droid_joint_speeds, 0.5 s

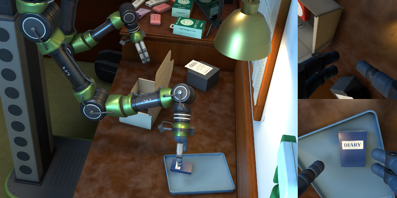R joints 3 23 91 -45 -103 -105, 608 -330 778, 8 -6 -100, 3 100 -6, 66, tips 0 -42 145, 12 42 147, -12 42 147. L joints 15 -17 144 -6 -108 -85, 391 236 813, 46 -45 -76, -12 82 -56, 24, tips 0 21 146, 12 -20 147, -12 -20 146. Torso joints 478. Base. Camera 607 -1533 1955, -8 79 -61, 99 14 4

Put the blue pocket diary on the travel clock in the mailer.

[0.01, 0.01, -0.02, 0.03, 0.01, 0.02, 0.47, 0.000, 0.000, 0.000, 0.000, 0.000, 0.000, 0.000, 0.000, 0.000, 0.00, 0.00, 0.00, 0.00, 0.00, 0.00, 0.81, 0.000, 0.000, 0.000, 0.000, 0.000, 0.000, 0.000, 0.000, 0.000, 0.000, 0.000, 0.000, 0.000]
